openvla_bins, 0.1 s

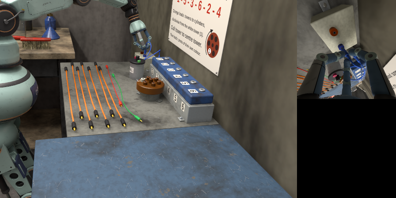R -21 -286 1626, 35 92 16, 77 -19 -60, 15, tips 0 -12 144, 17 5 146, -14 10 146. Base. Camera 552, 8 -90 -42

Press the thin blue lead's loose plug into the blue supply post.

128 127 128 128 128 128 40 128 128 128 128 128 128 128 128 128 128 128 128
